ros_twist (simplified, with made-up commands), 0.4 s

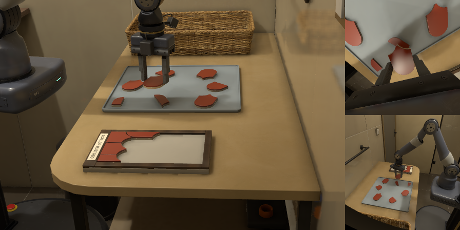R 503 63 892, 0 0 -100, 100 -10 0, 55. Base. Camera 971 -1103 1355, -31 85 -42, 95 32 -5

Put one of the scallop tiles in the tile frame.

twist: {linear: {x: 0.054, y: -0.271, z: 0.019}, angular: {x: 0.01, y: 0.02, z: -1.13}}
gripper: {position: 0.045}
cmd_vel: {linear: {x: 0.000, y: 0.000}, angular: {z: 0.000}}
